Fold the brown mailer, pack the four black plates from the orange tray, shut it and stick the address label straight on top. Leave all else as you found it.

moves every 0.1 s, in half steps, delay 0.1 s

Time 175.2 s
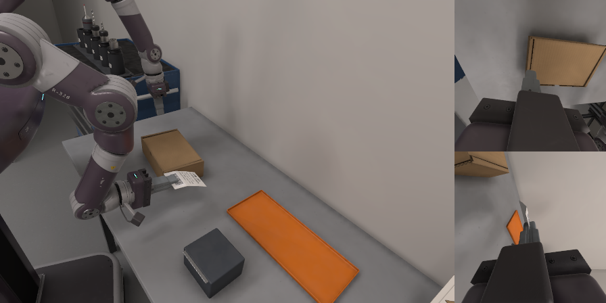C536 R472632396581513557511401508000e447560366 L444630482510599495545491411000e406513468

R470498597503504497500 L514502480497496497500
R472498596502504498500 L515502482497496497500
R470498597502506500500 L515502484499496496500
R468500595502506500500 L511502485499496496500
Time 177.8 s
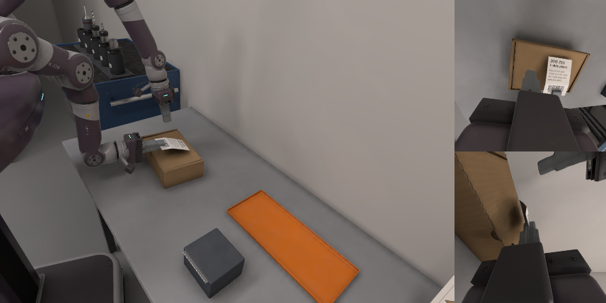C536 R454640448584510553508401506000e404566416 L452632474516598494551486415000e410516463

R492528493500498502500 L551516442492500500500
R492524493499498504500 L554520439491500498500
R495514495 L544536449493500497500
L531548464495500497500
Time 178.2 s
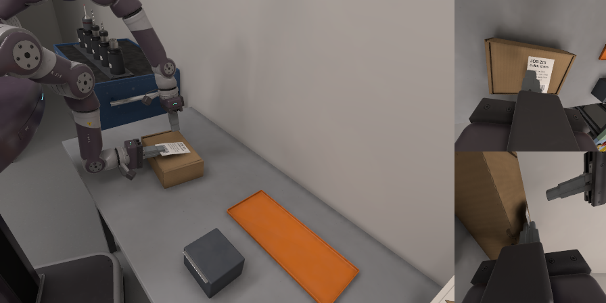C536 R453646447584511553510401506000e403571415 L462636463516598488551482416000e416522458

L516548480
L504540491
L499528496
L498520498
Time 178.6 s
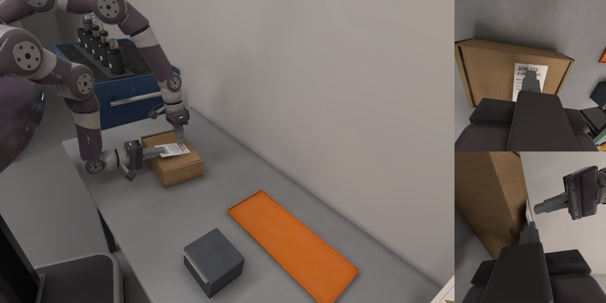C536 R452647447584512553510401506000e403571414 L467647458517598486551479416000e420533456

L498510498500500500500
hold
hold
L500498498
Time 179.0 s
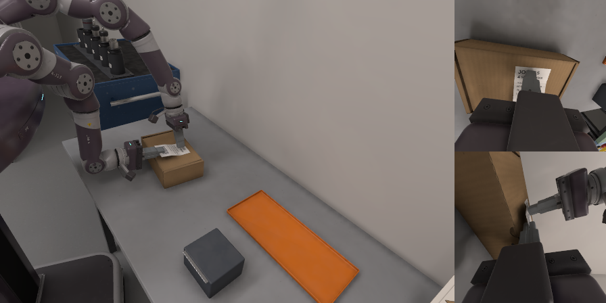C536 R452647447584512553510401506000e403571414 L467650458517598486551479416000e420535456

L500500498
L500504498
L499506496
hold
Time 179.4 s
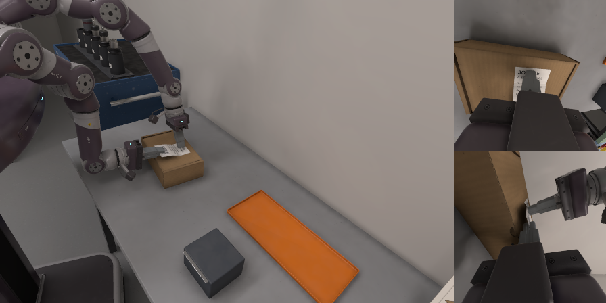C536 R452647447584512553510401506000e403571414 L467650458517598486551479416000e420536456

hold
L499506496
hold
hold
R498498498500500500510
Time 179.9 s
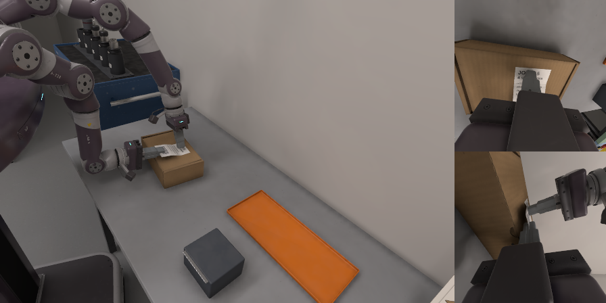C536 R452647447584512553510401507000e403571414 L467650458517598486551479416000e420536456

R498498498500500500509
hold
hold
R491498486
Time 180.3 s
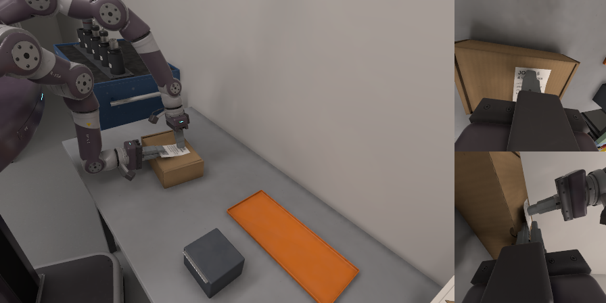C536 R452647447584512553510401507008e403571415 L467650458517598486551479416000e421536456

R472494465
R480490439
R517484418
R546482410
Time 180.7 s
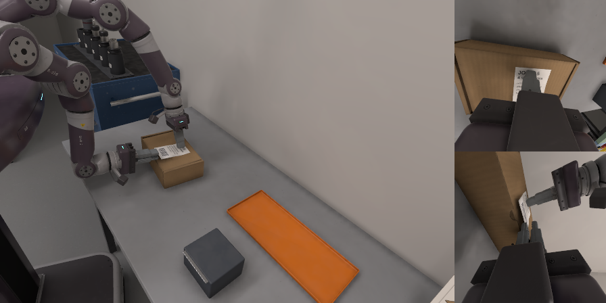C536 R449645438583513554510401507008e402570414 L467650458517598486551479416000e421536456

R555476408
R557470407
R557466407
R553466415
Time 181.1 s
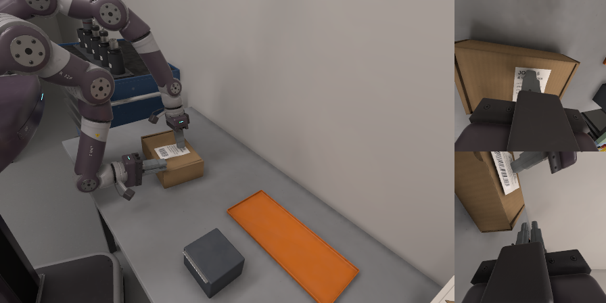C536 R461640418583513554511401507008e421567403 L467650458517598486551479416000e421536456

R547470426
R533478448
R515488476
hold
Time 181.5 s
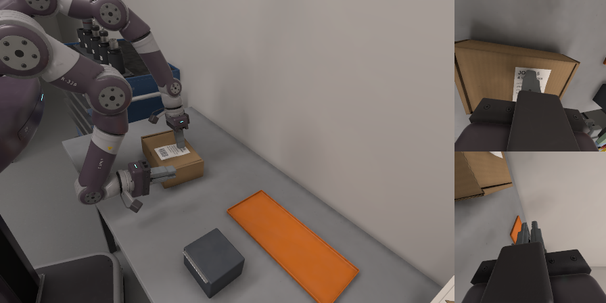C536 R470635405584513553511401507008e438562385 L467650458517598486551480416000e420536456

hold
hold
hold
hold
hold
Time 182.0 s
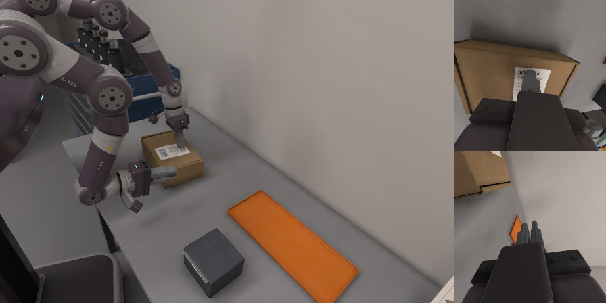C536 R470635405584512553510401507008e438562384 L467650458517598486551480416000e420536456

R500500500
hold
hold
hold
L497492497
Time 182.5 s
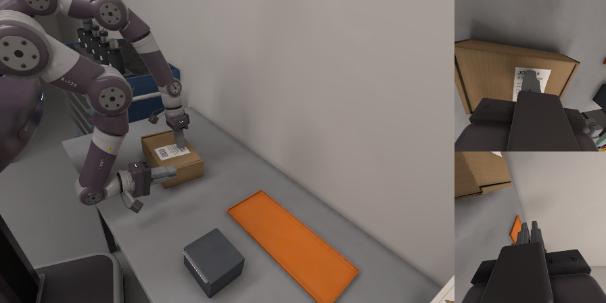C536 R470635405584512553510401507008e438562385 L467650458517598486551480416000e421536456

L490482492
L469482480
L450492470
L462506478
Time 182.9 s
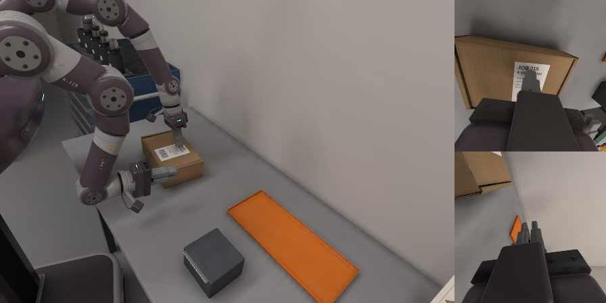C536 R470635405584512553510401507008e438562384 L464648456517598486551479416000e419532455

L483518489
L495516497
R500500500
hold
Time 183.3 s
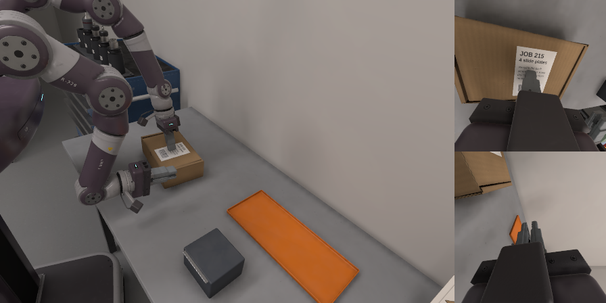C536 R470635405584512553510401507008e438562385 L459650453517598486551479416000e418532454

hold
hold
L500502500
hold
L500504500
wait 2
L500506500
hold
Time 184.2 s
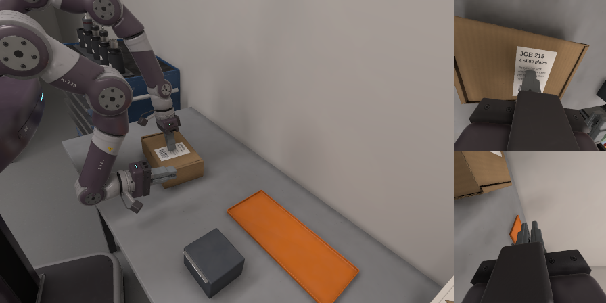C536 R470635405584512553510401507008e438562385 L459650453517598486551479416000e418533454

hold
L496490499
L489478496500498498500
L469480482
L452492470
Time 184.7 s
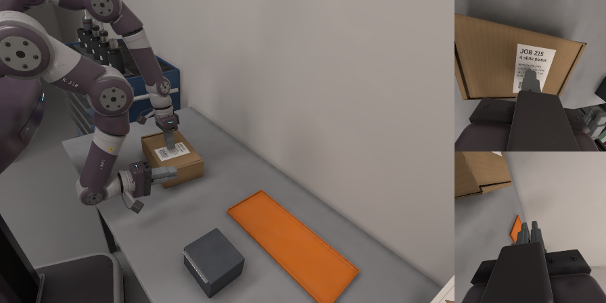C536 R470635405584512553510401507008e438562384 L458648453517597486551479417000e417530453

L462508476
L481518490
L495514497
hold
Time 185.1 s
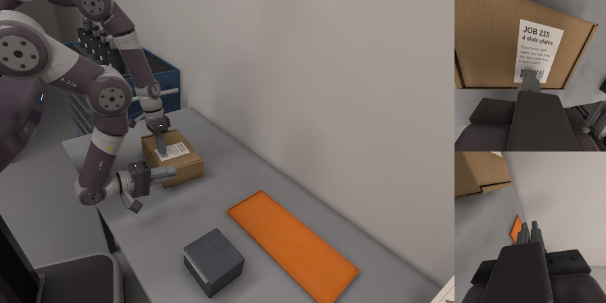C536 R470635405584512553510401507008e438562385 L451650448517597486551479417000e413530451

hold
hold
hold
L498500498
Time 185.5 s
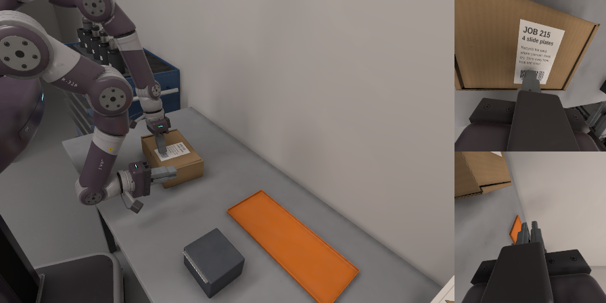C536 R470635405584512553510401507008e438562385 L451650448517597486551479417000e413530451

L500504498
L500506498
L500506498
hold
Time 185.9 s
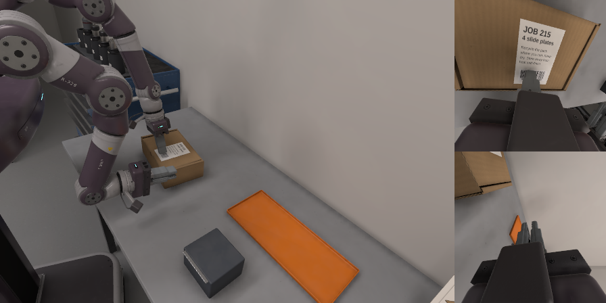C536 R470635405584512553510401507008e438562385 L451651448517597486551479417000e414531451

hold
hold
R498498498500500500531 L500478498500500500540
L500448500
R498498498 L495422505502500500500
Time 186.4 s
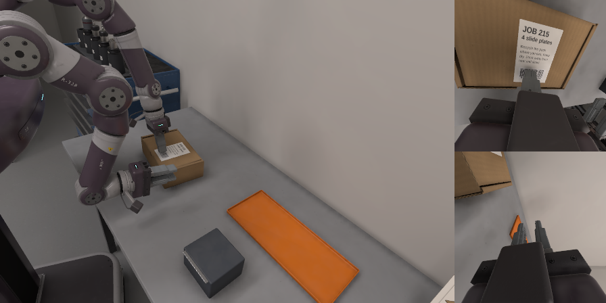C536 R470635405584512553510401507037e438562384 L451647448517598486551479417014e414529451

L482414512502500502500
L461428529506502507500
L443452549507502511500
L433470560509500512500
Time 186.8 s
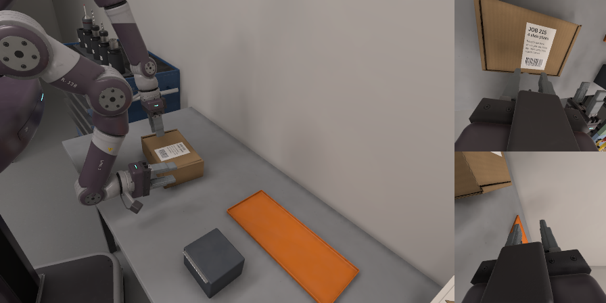C536 R470635405584512553510401507039e438562384 L446631453515598489551483416040e409513451

L428482563511500514500
L426484564511500514500
L428486563509500514500
L434486556509500512500
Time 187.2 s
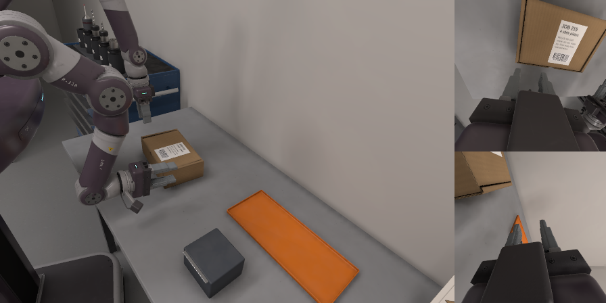C536 R470635405584512553510401507039e438562384 L431627467506600495552493415040e404506459

L446488545508500510500
L467492526
L488498509503500503500
hold
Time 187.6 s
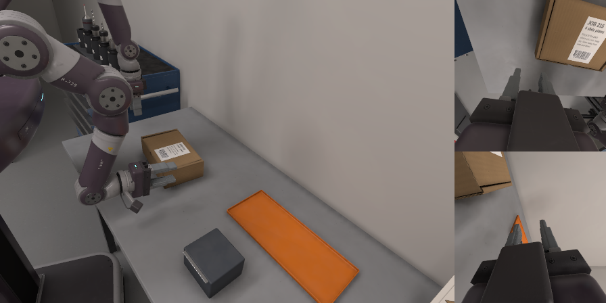C536 R470635405584512553510401507039e438562384 L422625475501600499553499415040e400502464

hold
hold
hold
hold
